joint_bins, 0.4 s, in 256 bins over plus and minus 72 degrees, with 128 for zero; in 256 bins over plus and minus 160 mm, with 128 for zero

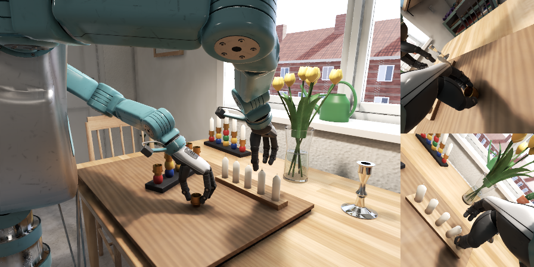R joints 96 50 -114 93 55 -38 55, 580 -269 130, 0 1 -100, 98 17 0, 52, tips 15 13 124, 24 80 125, 6 80 125. L joints 61 -7 -92 75 29 -55 44, 408 -189 49, 1 0 -100, -64 77 -1, 23, tips 15 -27 124, 24 -66 125, 6 -65 125. Torso joints 303. Base. Camera 19 -706 374, 60 77 -23, 79 -62 0

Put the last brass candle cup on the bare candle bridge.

128 128 128 128 128 128 128 138 128 128 128 128 128 128 128 128 128 131 132 131 139 126 117 136 15 129 117 124 127 134 126 127 134 125 128 128 128 128
